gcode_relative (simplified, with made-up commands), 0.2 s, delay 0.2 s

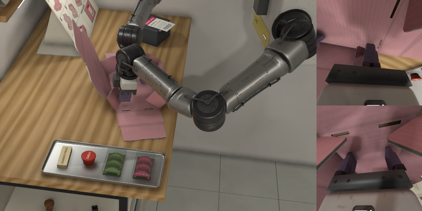R 556 13 17, -1 13 -99, -100 -10 0, 76. L 583 154 40, 9 -6 -99, -9 99 -7, 0. Base. Camera 665 1615 1123, -11 -79 -60, -99 10 5

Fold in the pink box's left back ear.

T1 G91 G1 X0.0 Y0.0 Z0.0 A0.0 B0.0 C0.0 S76.3
T2 G91 G1 X-0.2 Y0.1 Z0.5 A0.1 B-0.2 C0.2 S0.4
